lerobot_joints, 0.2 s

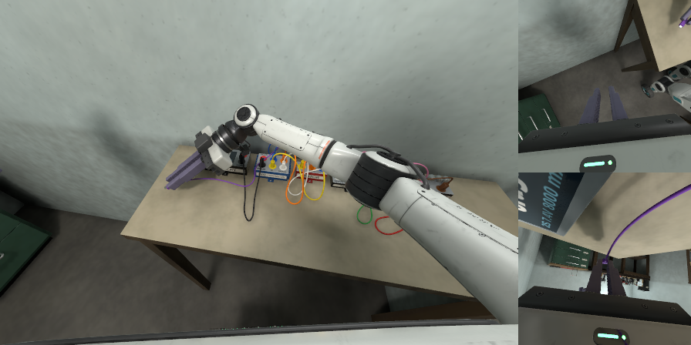R joints 67 -1 -73 53 118 -64 105, 461 213 939, -31 81 -50, -93 -36 0, 12. L joints 115 84 -98 84 95 -98 -24, 424 548 1048, 15 -7 -99, -43 -90 0, 21. Torso joints 373. Base. Head -2 50. Camera 147 -3 1338, 65 -3 -76, -4 -100 0
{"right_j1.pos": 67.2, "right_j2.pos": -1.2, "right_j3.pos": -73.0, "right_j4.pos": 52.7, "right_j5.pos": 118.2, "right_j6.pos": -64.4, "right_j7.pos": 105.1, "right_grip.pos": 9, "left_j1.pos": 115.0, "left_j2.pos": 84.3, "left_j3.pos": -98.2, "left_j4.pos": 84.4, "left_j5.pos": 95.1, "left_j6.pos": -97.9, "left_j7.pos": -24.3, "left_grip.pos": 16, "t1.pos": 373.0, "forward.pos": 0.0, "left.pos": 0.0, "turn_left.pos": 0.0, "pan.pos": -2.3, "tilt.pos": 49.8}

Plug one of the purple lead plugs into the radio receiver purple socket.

{"right_j1.pos": 67.4, "right_j2.pos": -0.9, "right_j3.pos": -73.1, "right_j4.pos": 54.1, "right_j5.pos": 117.9, "right_j6.pos": -63.5, "right_j7.pos": 106.6, "right_grip.pos": 0, "left_j1.pos": 115.0, "left_j2.pos": 84.3, "left_j3.pos": -98.2, "left_j4.pos": 84.5, "left_j5.pos": 95.1, "left_j6.pos": -97.9, "left_j7.pos": -24.3, "left_grip.pos": 16, "t1.pos": 373.1, "forward.pos": 0.0, "left.pos": 0.0, "turn_left.pos": 0.0, "pan.pos": -2.3, "tilt.pos": 49.7}
